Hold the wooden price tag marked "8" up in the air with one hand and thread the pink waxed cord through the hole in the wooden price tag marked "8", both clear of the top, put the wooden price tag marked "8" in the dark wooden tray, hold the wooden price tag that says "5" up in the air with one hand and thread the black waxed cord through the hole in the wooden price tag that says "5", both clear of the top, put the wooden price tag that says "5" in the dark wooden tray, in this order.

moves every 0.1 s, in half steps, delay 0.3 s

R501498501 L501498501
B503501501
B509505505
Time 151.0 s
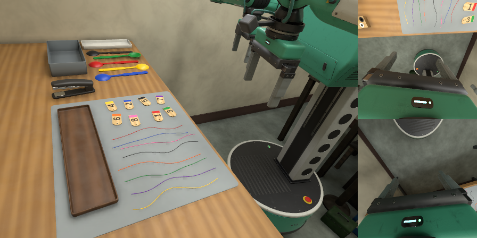C537 R573580474500600500522500402110e553535565 L555561366500600500478500598110e635519321

B518509510
B527513514
B535518518
B542522522
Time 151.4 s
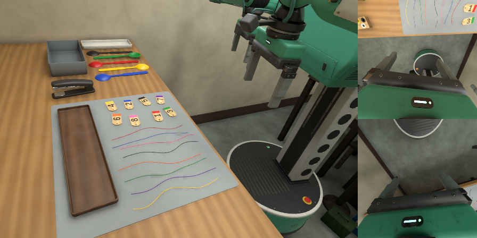C537 R570580470500600499523499403110e548535560 L554561362500600499477501597110e634519318

B547524525
B551526527
B554528528
B555528528
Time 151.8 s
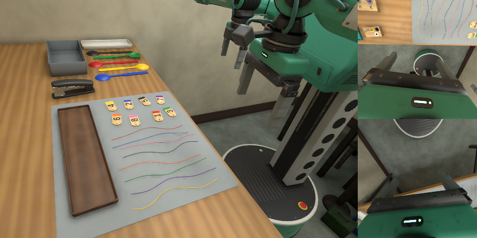C537 R554580449501600500530500404110e527535538 L546562341500600500470500596110e629519303

B554528528
B552527528
B548525526
L504496504 B543522523
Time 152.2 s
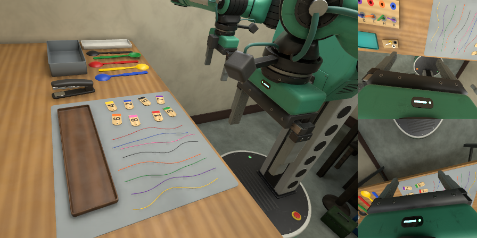C537 R538580424501600500537500407110e508535515 L538562316501600500463500593110e625519287

B537519519
B530515515
B521510511
B512506507
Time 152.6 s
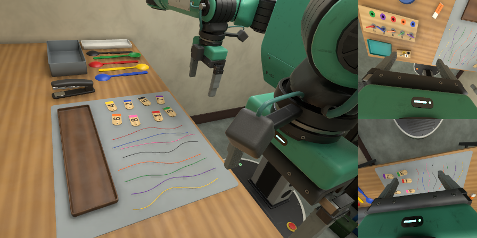C537 R524580396501600500544500410110e483535480 L533562288500600500456500590110e622519264

hold
hold
hold
hold
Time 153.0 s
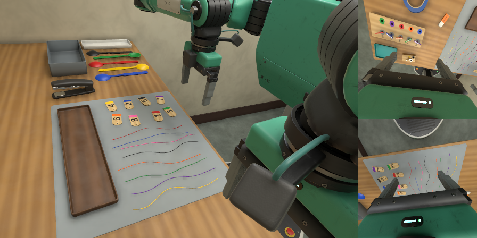C537 R521580389501600500546500411110e478535472 L532562281500600500454500589110e621519258

hold
hold
hold
R496502504500508500460
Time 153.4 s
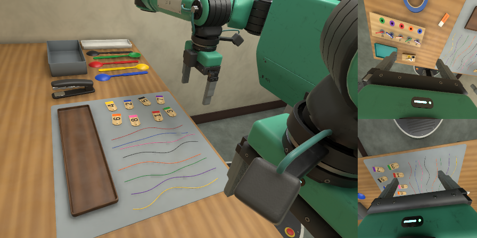C537 R521580389501600500546500411110e478535472 L532562281500600500454500589110e621519258

R487508506500516500460
R480514510500524500460
R474518513500532500468 L500500506500500500460
R471520513499536501500 L499506520500500500460
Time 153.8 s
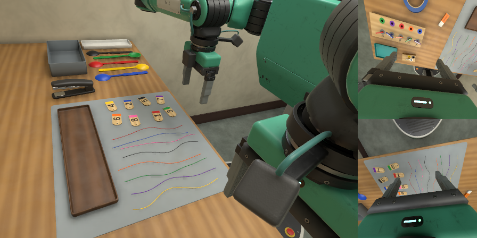C537 R520581389501600500541500409074e478535473 L532561281500600500454500589110e621519258

R471520513499536501500 L498514537500498500460
R473520511500534500500 L496524555500498500460
R473518511500534500500 L494532570500498500460
R473518511500534500500 L493536579500496500463
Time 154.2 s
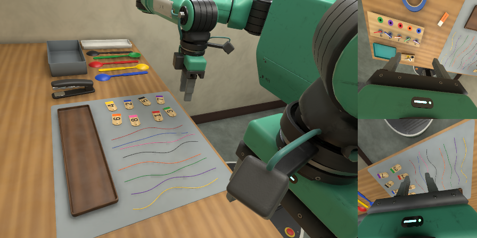C537 R513586392500600500516499401042e479538479 L532563285500600500453500588070e620520258

R471520513500536500500 L493536579e461502508
R471520513499536501500 L493534579500498500500e454500512
R473518511499534501500 L493534579500496500500e454504512
R473518511500534500500 L495536578e453508513
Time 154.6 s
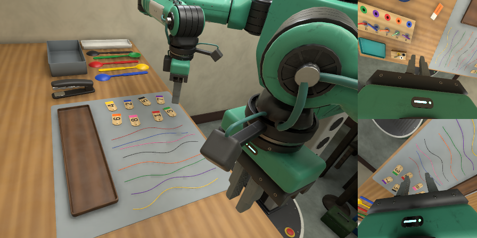C537 R506591394501600500489500401042e479541483 L530571301501600500451500587012e612521260

R473520511501534501500 L493536576501498501500e450508516
R473520511501534501500 L493536576501496501500
R473518511500534500500 L495536578
R473518511499536501500 L495536578500498500500
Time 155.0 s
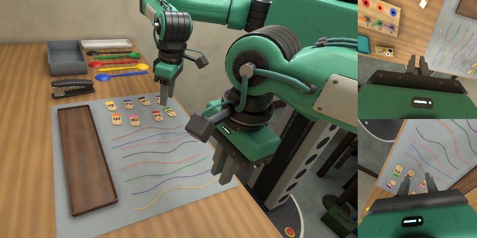C537 R501595396501600500466500406042e480542487 L528579316501600499450501586012e605521262

R473520511499536501500e504502513 L492534577500498500500
R473520511500534500500e504504513 L492536577500496500500e437512532
R471518510500534500500 L493536576501496501500e440512532
R474518510500534500500 L496534576e440512538
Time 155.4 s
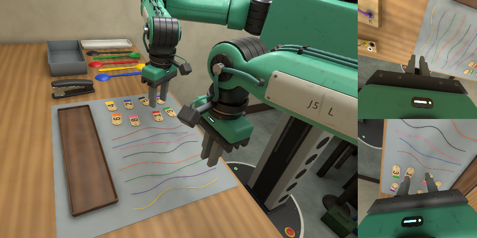C537 R493600398500600500439500421042e481544491 L526588335500600499447501585012e589524268

R474520510500534503500 L496536576500498500500
R471520513500534503500 L493536576500496500500
R467524514500534500500 L493536576501496501500
R461532514500532500500 L495536575
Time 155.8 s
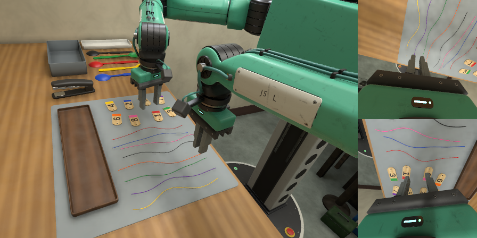C537 R487605400500600500420500439042e482547494 L524596352500600499445501584012e575527277

R460538512500526500500 L495534575501498501500
R467534511500514500500 L494532570
R480522507 L494532565500498500500e455516552
R493508504500502503500 L497528559e461516549
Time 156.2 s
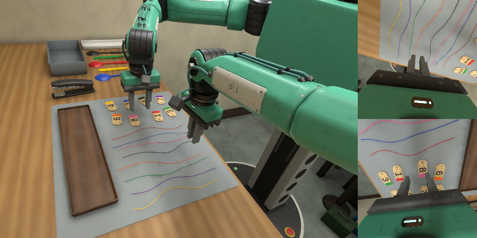C537 R478612403500600500408500460042e483550496 L522605368500600500443500582012e562532287

L497524554e468520542
L499520538
R501496499 L500510524
L501504513
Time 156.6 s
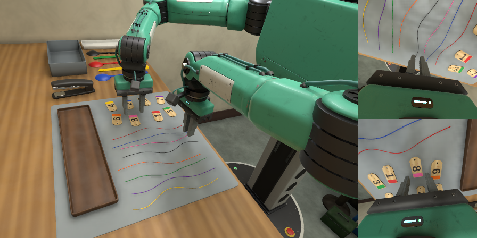C537 R475615404500600500407500463042e484551497 L520612382500600499442501582012e553536299

hold
hold
hold
hold
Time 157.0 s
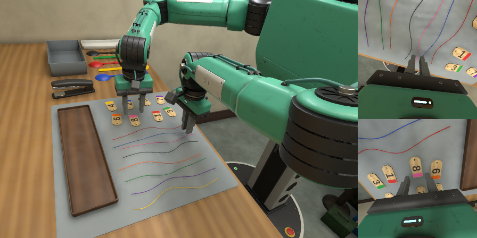C537 R475615404499600500407499462042e484551497 L520613385500600499442501582012e551538302

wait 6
R503496497 L506498497
hold
R504496499
hold
hold
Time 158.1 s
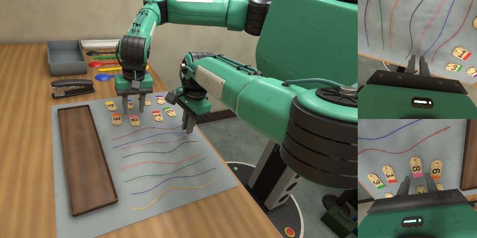C537 R475615404499600500407499462042e484551497 L520613385500600500443500582012e552538301

R501510499500498500500 L497506497500500500497
R502520496 L493514495
R502520496501498499500 L492520497501500501500
R501516499 L492522497
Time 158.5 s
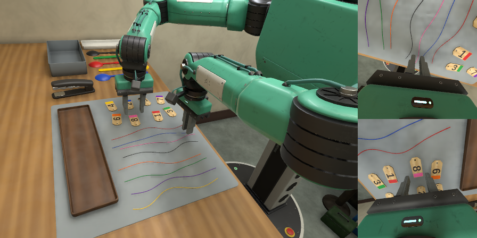C537 R475616404499600500408499462042e484552497 L520614385500600499443500582009e551538301

R503512500 L496518496
R503506500 L501510499
L503504500
hold
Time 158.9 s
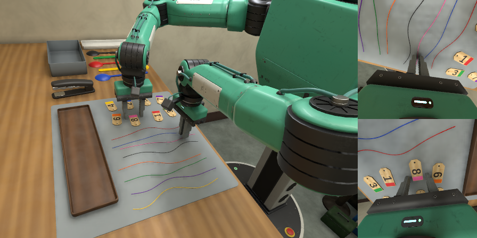C537 R475620404500600500408500461042e484554496 L518619384500600500443500582008e551541301

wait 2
L504504499
L504508499
L501510499
L501498499
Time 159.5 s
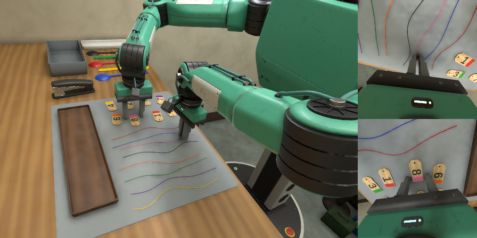C537 R475620404500600500408500461042e484554496 L518619384500600500443500582008e551542301

hold
hold
hold
hold
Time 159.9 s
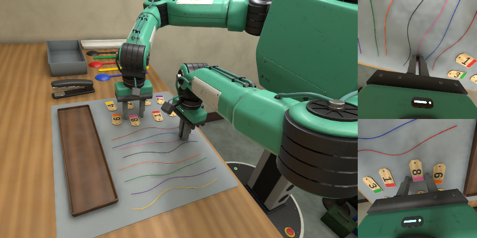C537 R475620404500600500408500461042e484554496 L518620384500600500443500582008e551542301

hold
L508498503
L514498506
L515498508
L512498505
L508500503
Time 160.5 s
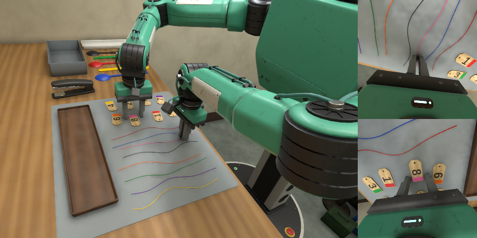C537 R475620404500600500408500461042e484554496 L518620385500600500443500582008e551542301

R503498500500500500460 L504502502500502500492
R503498500500500500460 L503500500
R501498499500500500461 L503500500500500500500
hold
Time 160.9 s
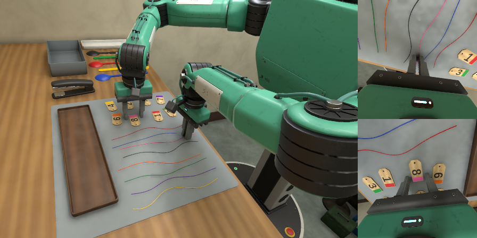C537 R475620404500600500408500461042e484554496 L520620386499600500443500582008e551542302

hold
hold
hold
hold
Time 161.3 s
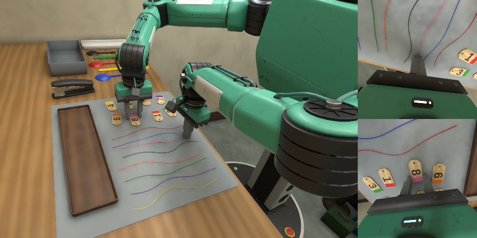C537 R475620404500600500408500461029e484554496 L520620386500600500443500582000e551542302

R503478497493500498500 L503486500
R506456495485502498500 L500468500
R508446490476504495500 L495450494500494500500
R509446483471504491500 L488438489501488499500
R509450481468504491500 L481436485501482499500e509462486
R511456479465506491500e518500541 L477438480501480499500
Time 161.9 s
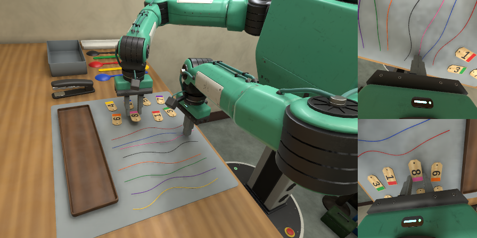C537 R475614403502600492407499462029e485553499 L520616386500600500443500582000e551541302

R511460479465506491500 L474438480501478499500
R511460479466504493500 L473438482501476501500
R511462479466504493500 L474440480500478500500
R509460481465504491500 L473438479501478499500
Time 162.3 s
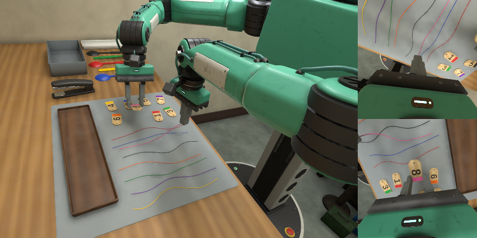C537 R477604399508594467406496467029e488552508 L515602382501600501432500573000e553533299

R511460482465504491500 L471440480501478499500
R511458479465506491500 L471442480501478499500
R511458479467504490500 L471442480501478499500
R511458482468504491500 L468442480501480501500
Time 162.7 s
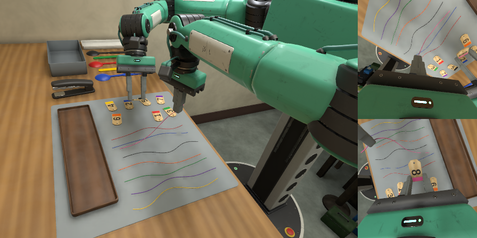C537 R479594394513580441404494471029e493554518 L508587377501600502419499558000e555525297

R511458482466504493500 L466444480501480501500
R511458482465504491500 L466444480501480499500
R509458481465506491500 L466444480501480499500
R509458483466506493500 L464446481500480500500e498470515
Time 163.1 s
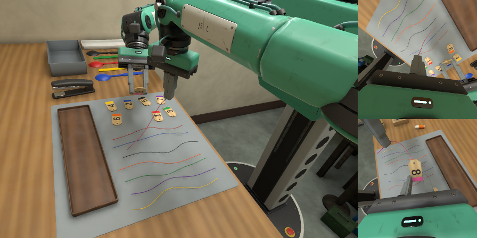C537 R481585390515562423403494476029e497556523 L500574373501600504410499544000e556520297

R512456484466504493500 L463446480500482500500
R512454484465504491500 L464446481500482500500
R509456483465504491500 L465444486500482500500
R509456483466504493500 L468446494501484499500
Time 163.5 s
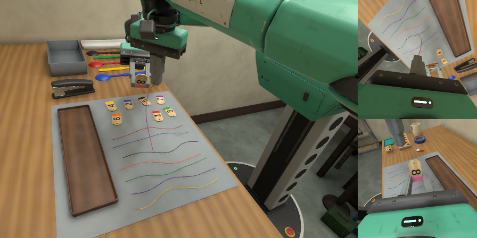C537 R482577387515542410402495481029e500559526 L493564369501600504405500532000e556515299

R509456483466504493500 L477456507501488501500
R509460486469504493500 L488470519
R508470490476504495500 L496482520500498500500
R506480495486502496500e506526492 L499490514
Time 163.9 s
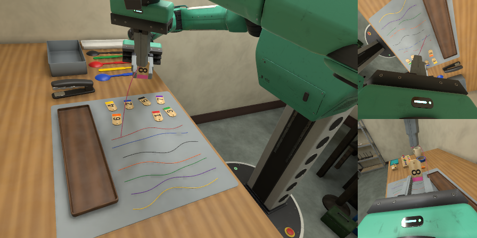C537 R484567383514513402401498486029e504568526 L484551368501600505402500518000e554509305

R504490496493500498500e502510496 L503494506
Re500506497 L503496500
hold
hold
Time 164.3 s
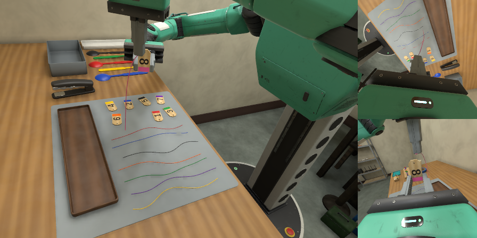C537 R484562382512500401401500488029e505574525 L483549371501600505402500518000e553508308

hold
hold
hold
hold
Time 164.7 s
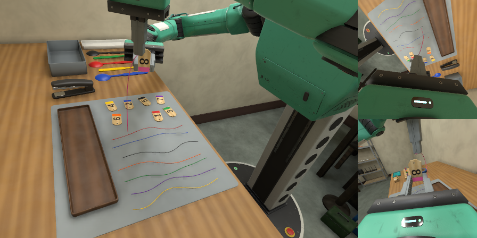C537 R484562382512500401401500488029e505574525 L483549371501600505402500518000e553508308

hold
hold
hold
hold
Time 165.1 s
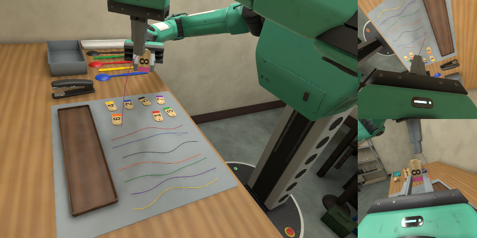C537 R484562382512500401401500488029e505574525 L483549371501600505402500518000e553508308

hold
hold
hold
hold
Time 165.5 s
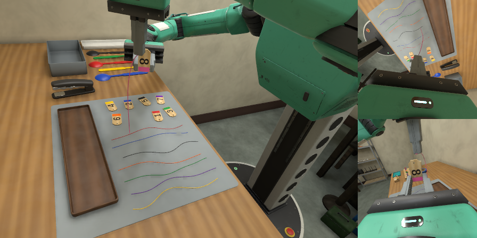C537 R484562382512500401401500488029e505574525 L483549371501600505402500518000e553508308

hold
hold
hold
hold
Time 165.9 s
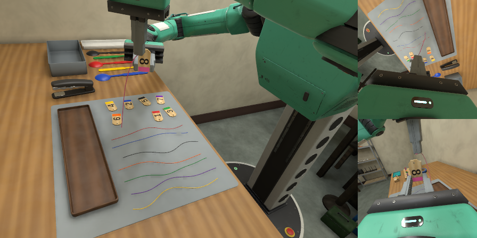C537 R484562382512500401401500488029e505574525 L483549371501600505402500518000e553508308

hold
hold
hold
hold
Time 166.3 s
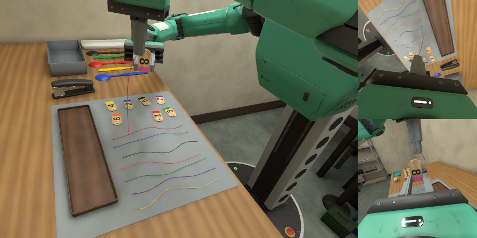C537 R484562382512500401401500488029e505574525 L483549371501600505402500518000e553508308

hold
hold
hold
hold
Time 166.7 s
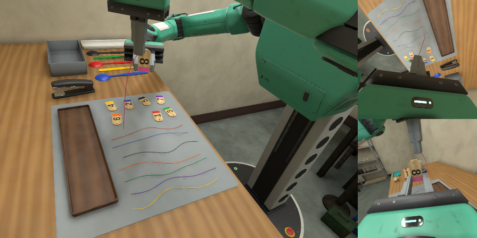C537 R484562382512500401401500488029e505574525 L483549371501600505402500518000e553508308

hold
hold
L507502499494494503500
L511506501489488502500
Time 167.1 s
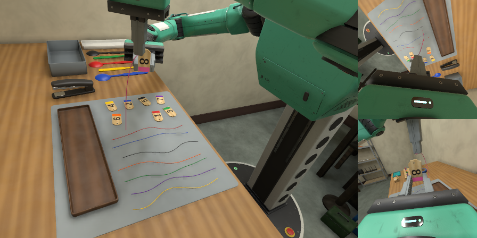C537 R484562382512500401401500488029e505574525 L483549371501600505402500518000e553508308

L513508502484484501500
L514510504483484502500
L512508505486486502500
L510504505490490501500
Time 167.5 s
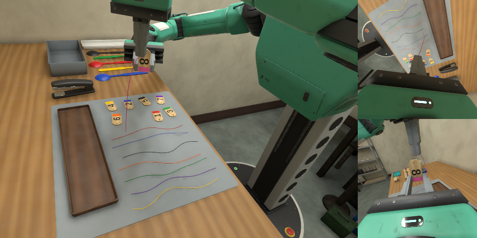C537 R485562382512500401401500488029e505574525 L484550371500600500401500512000e553506309

L506502503494494500500
L504500502
hold
hold
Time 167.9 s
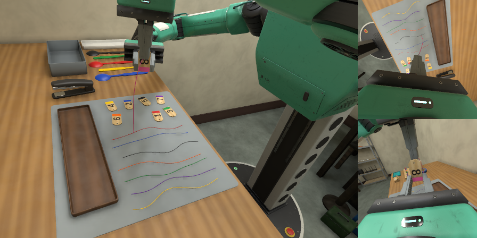C537 R484562382512500401401500488029e505574525 L486552373500599490400500502000e552504312

hold
hold
hold
hold
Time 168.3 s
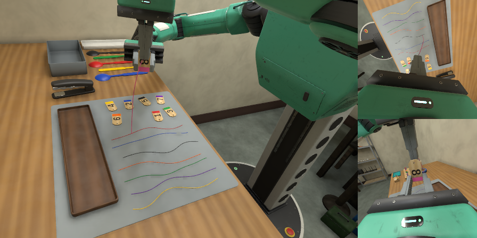C537 R484562382512500401401500488029e505574525 L486552373500599489400500502000e552504313

hold
hold
hold
hold
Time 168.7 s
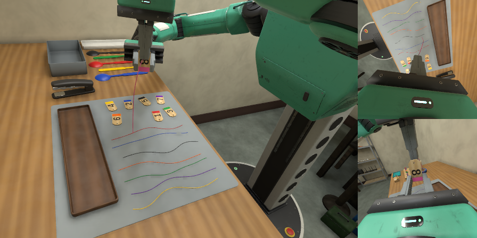C537 R484562382512500401401500488029e505574525 L486552373500599489400500502000e552504313

hold
hold
hold
hold
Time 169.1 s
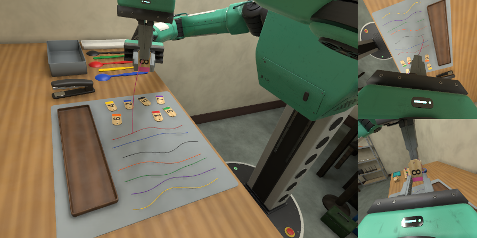C537 R484562382512500401401500488029e505574525 L486552373500599490400500502000e552504313

hold
hold
hold
hold
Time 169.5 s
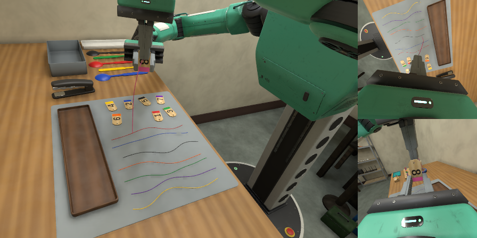C537 R484562382512500401401500488029e505574525 L486552373500599490400500502000e552504313

hold
hold
hold
hold
